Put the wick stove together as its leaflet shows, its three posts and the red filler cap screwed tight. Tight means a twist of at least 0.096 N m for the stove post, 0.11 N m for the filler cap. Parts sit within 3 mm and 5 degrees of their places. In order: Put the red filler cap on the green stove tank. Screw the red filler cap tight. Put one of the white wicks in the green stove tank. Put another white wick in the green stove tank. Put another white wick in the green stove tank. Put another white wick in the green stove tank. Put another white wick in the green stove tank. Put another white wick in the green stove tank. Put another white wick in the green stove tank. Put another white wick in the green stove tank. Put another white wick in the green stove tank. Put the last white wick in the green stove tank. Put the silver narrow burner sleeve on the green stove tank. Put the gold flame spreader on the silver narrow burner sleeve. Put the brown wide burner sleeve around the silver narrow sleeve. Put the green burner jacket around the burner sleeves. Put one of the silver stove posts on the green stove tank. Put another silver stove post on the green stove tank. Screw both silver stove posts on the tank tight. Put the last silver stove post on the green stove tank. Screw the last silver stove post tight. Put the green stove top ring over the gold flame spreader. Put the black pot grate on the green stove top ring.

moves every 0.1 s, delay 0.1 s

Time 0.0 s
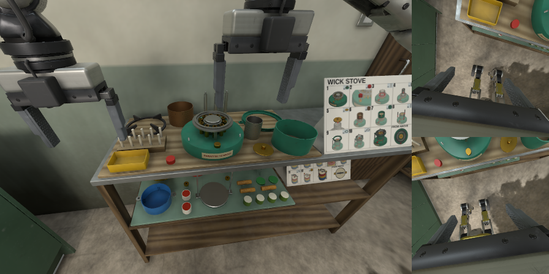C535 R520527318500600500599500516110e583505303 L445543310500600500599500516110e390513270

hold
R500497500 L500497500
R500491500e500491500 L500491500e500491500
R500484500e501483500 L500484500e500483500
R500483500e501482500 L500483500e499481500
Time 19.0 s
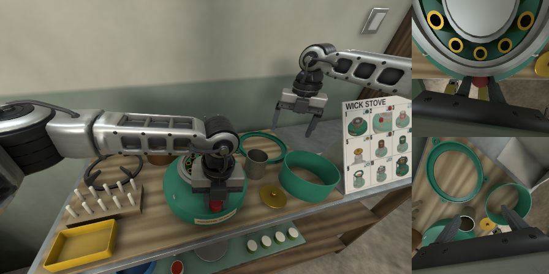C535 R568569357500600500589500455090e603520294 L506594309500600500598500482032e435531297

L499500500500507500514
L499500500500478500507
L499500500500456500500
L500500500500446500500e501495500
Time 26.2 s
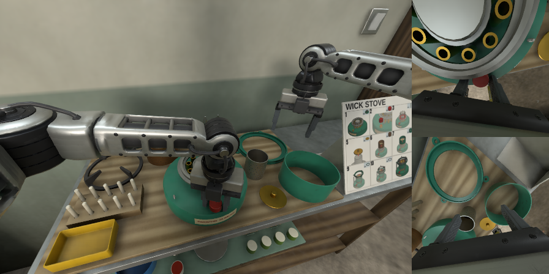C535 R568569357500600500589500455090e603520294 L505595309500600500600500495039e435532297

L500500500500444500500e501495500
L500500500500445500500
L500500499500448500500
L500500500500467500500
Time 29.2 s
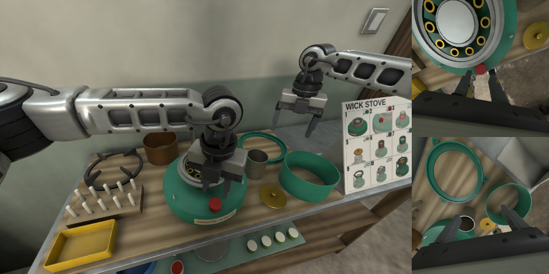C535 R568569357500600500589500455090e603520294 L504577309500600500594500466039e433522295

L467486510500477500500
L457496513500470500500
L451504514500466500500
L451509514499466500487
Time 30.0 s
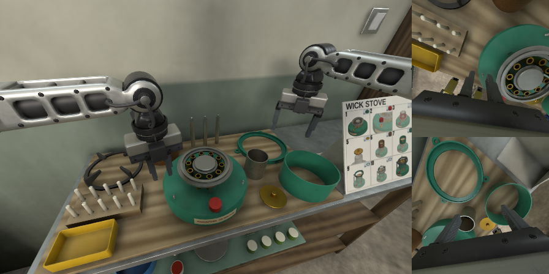C535 R568569357500600500589500455090e603520294 L466579321500600500584500554026e404522285

L453515514500468500500
L456516513500470500500
L466513510500476500500
L476509507500483501500
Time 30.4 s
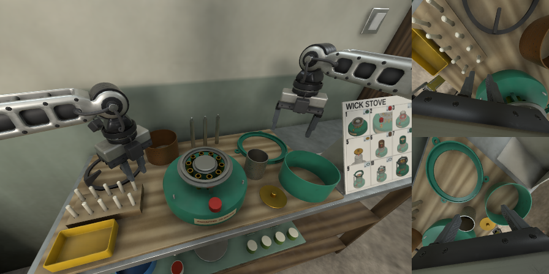C535 R568569357500600500589500455090e603520294 L448585326501600500553500585026e394526278

L488504504500492501500
hold
hold
hold
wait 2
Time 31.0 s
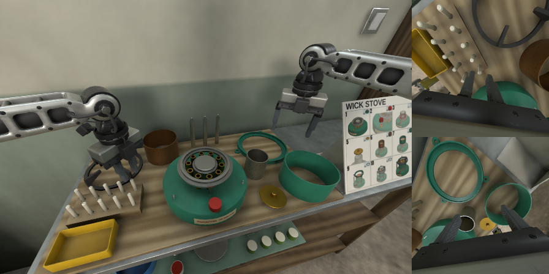C535 R568569357500600500589500455090e603520294 L445586327500600500547500588026e393526277

hold
L500510499
L499520499500499500500
L499520499
L500513500
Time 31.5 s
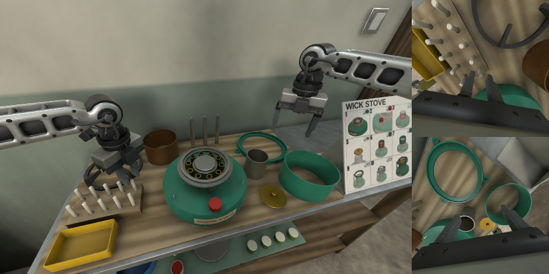C535 R568569357500600500589500455090e603520294 L445592327500600500546500589026e393529277

L500506500
hold
hold
L500500500500500500481
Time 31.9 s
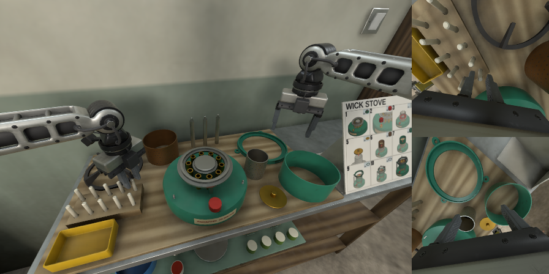C535 R568569357500600500589500455090e603520294 L445594327500600500546500589026e393530277

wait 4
L500500500500500500497
hold
hold
L500488500
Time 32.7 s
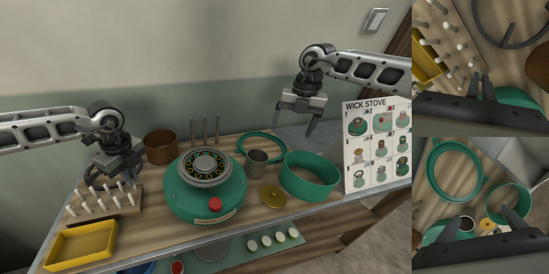C535 R568569357500600500589500455090e603520294 L445594327500600500546500589009e393530277

L501474500
L504461501
L510455502e507477503
L522457505
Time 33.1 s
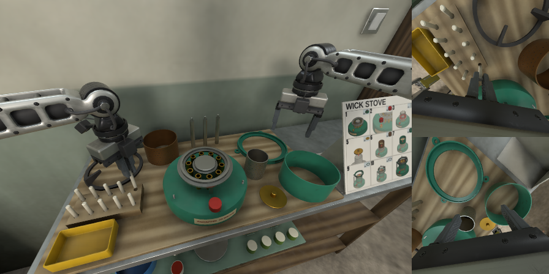C535 R568569357500600500589500455090e603520294 L447579327500600500546500589009e394523278

L534464508
L542472510
L546477511
L548483512
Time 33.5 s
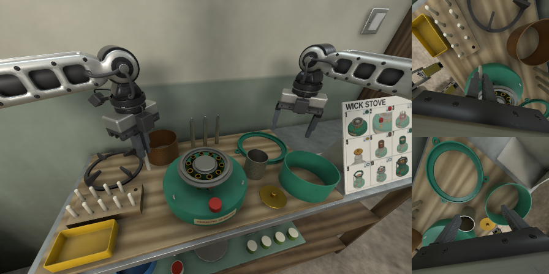C535 R568569357500600500589500455090e603520294 L464566331500600500546500589009e408516286

L549486512
L549489512
L550492512
L550495512
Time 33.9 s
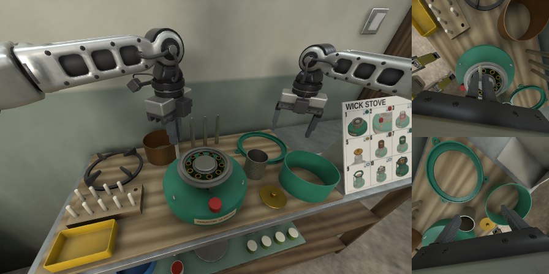C535 R568569357500600500589500455090e603520294 L485561336500600499546501589009e428514293

L550497512
L549501512
L544505511
L530510508
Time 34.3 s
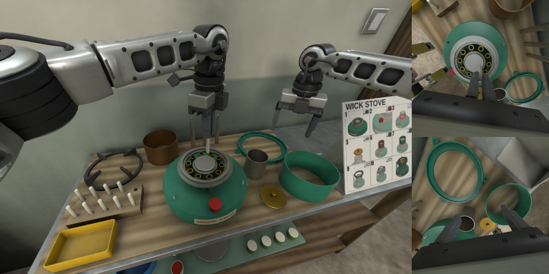C535 R568569357500600500589500455090e603520294 L506561341500600499546501589009e452515294

L515513505
L504509502
hold
hold
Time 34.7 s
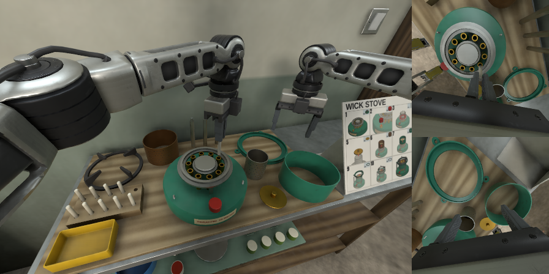C535 R568569357500600500589500455090e603520294 L510564342500600500546500589009e456517294

hold
hold
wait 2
L500506500
L500513500
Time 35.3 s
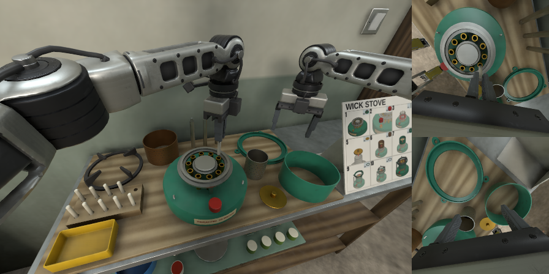C535 R568569357500600500589500455090e603520294 L510565342500600500546500589009e456517294

L500516500
L501516500
L500519500
L500523500
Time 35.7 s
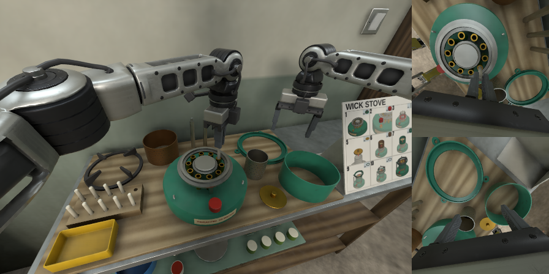C535 R568569357500600500589500455090e603520294 L510573342500600500546500589009e455521295

L500522500
L500519500
L500510500
L500504500
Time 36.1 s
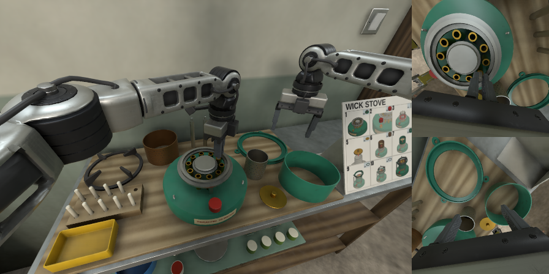C535 R568569357500600500589500455090e603520294 L510580342500600500546500589009e454525296

hold
hold
L500501500500500500508
hold
hold
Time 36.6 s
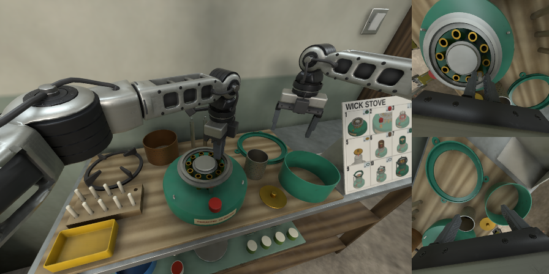C535 R568569357500600500589500455090e603520294 L510580342500600500546500589017e454525296

hold
L500494500
L500484500
L495480498
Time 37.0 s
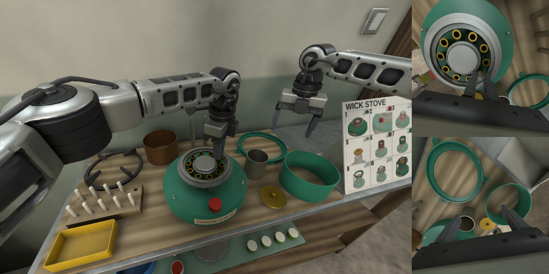C535 R568569357500600500589500455090e603520294 L510577342500600500546500589017e454523296

L485485493
L472491488e462489500
L460496483e448490497
L453499479500500500509
